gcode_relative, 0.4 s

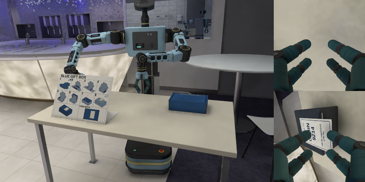R 187 -475 115, -63 33 -70, 62 -33 -71, 24, tips 19 -20 131, 19 20 131, -19 20 131, -19 -20 131. L 442 -6 148, 0 0 -100, -3 100 0, 26, tips 18 21 132, 19 -21 131, -19 -22 132, -19 21 131. Base. Camera 1834 121 612, -94 -11 -32, -10 99 -4

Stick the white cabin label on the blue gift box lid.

T1 G91 G1 X-5.9 Y2.1 Z-20.6 A1.4 B2.0 C0.0 S23.8
T2 G91 G1 X0.0 Y0.0 Z0.0 A0.0 B0.0 C0.0 S26.3
